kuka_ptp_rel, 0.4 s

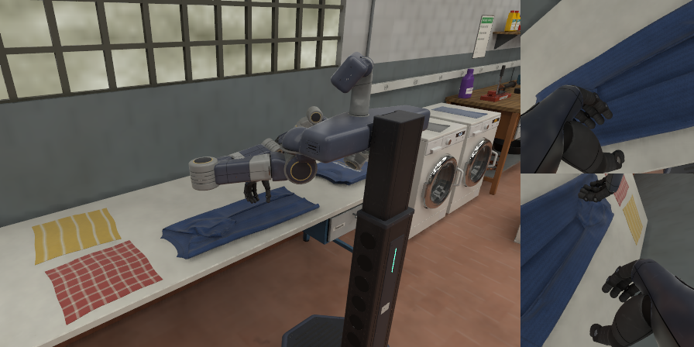R joints 33 58 -51 110 63 -91 -41, 476 -77 1033, 45 -9 -89, 8 100 -6, 47, tips 14 16 125, 21 77 125, 4 78 125, -12 78 122, -27 80 109. L joints 52 86 -93 132 63 -91 91, 341 156 942, -26 -5 -97, -95 -20 26, 47, tips 15 -16 124, 21 -78 125, 4 -78 125, -13 -78 122, -28 -80 109. Torso joints 570. Base. Camera -665 955 1611, 72 -57 -40, -62 -79 0

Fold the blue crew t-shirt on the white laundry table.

R: PTP_REL {A1 15.08, A2 6.92, A3 -16.30, A4 1.38, A5 17.69, A6 8.32, A7 -3.38}
R: GRIP(47.0)
L: PTP_REL {A1 -0.03, A2 0.11, A3 0.26, A4 -0.02, A5 0.26, A6 -0.10, A7 -0.05}
SET_torso({t1 -1.1})
